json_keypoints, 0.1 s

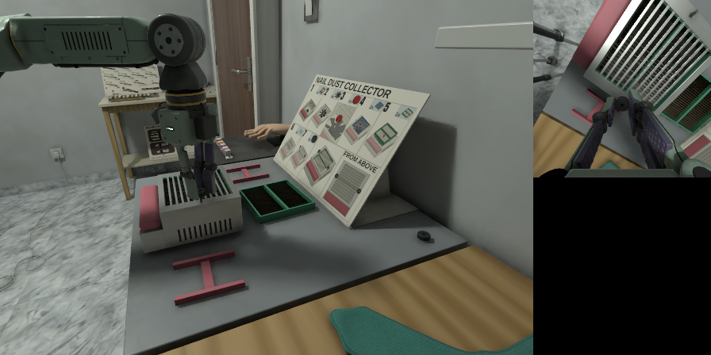R 556 147 121, 0 0 -100, 89 46 0, 21. Base. Camera 430 -333 362, 44 79 -43, 86 -50 -3
{"arm": {"points": [555.6, 146.8, 241.2, 537.6, 137.6, 121.2, 573.7, 156.4, 121.2]}, "base": [0.0, 0.0, 0.000]}

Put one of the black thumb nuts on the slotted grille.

{"arm": {"points": [555.6, 146.8, 234.2, 542.3, 140.1, 114.2, 569.0, 153.9, 114.2]}, "base": [0.0, 0.1, 0.000]}
